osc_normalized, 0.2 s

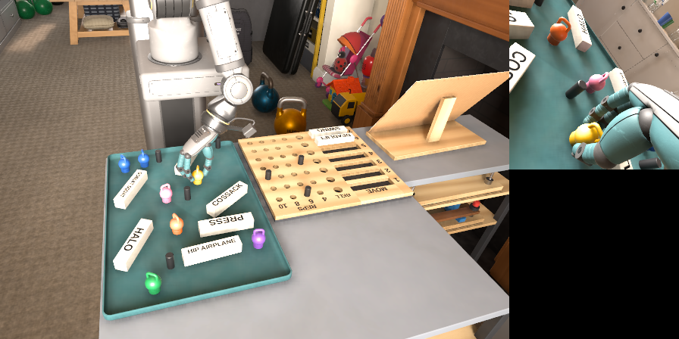R 421 -4 30, 0 0 -100, 26 -96 0, 21, tips 13 21 105, 18 55 106, 3 55 105. Base. Camera 1096 -95 548, -76 26 -60, 29 96 5

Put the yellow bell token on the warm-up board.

[0.000, 0.000, 0.000, 0.000, 0.000, 0.000, 0.86, 0.000, 0.007, -0.001, 0.000, 0.000, 0.000, 0.000, -0.009, -0.003, 0.000, 0.000, 0.000]
